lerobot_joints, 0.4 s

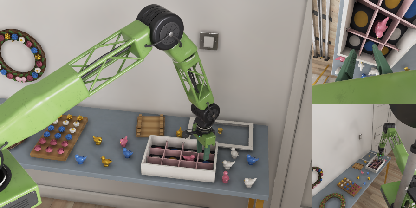R joints 6 66 92 0 22 7, 918 -97 85, 0 0 -100, 24 97 0, 44. Torso joints 881. Base. Camera -139 -1113 1339, 51 65 -56, 78 -63 -2
{"j1.pos": 6.5, "j2.pos": 66.3, "j3.pos": 92.1, "j4.pos": 0.1, "j5.pos": 21.6, "j6.pos": 7.3, "grip.pos": 43, "t1.pos": 881.5, "forward.pos": 0.0, "left.pos": 0.0, "turn_left.pos": 0.0}

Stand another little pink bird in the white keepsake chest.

{"j1.pos": 10.3, "j2.pos": 67.2, "j3.pos": 88.5, "j4.pos": 0.4, "j5.pos": 24.4, "j6.pos": -30.4, "grip.pos": 43, "t1.pos": 881.5, "forward.pos": -0.2, "left.pos": 0.2, "turn_left.pos": 0.0}
